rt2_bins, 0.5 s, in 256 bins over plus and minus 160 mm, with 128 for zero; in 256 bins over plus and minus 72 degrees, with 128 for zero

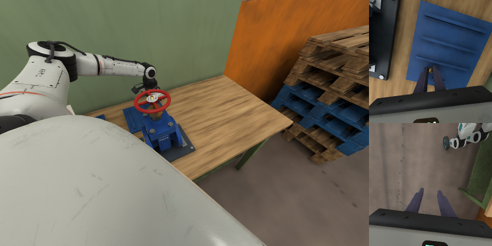R 382 -588 1128, 0 0 -100, 40 92 0, 45. L 438 534 803, 0 1 -100, -5 100 1, 16. Base. Head 40 49. Camera 130 50 1325, 50 43 -75, 64 -76 0

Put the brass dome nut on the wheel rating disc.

0 128 128 128 128 128 128 164 126 125 158 128 128 132 235 128 128 128 128 128
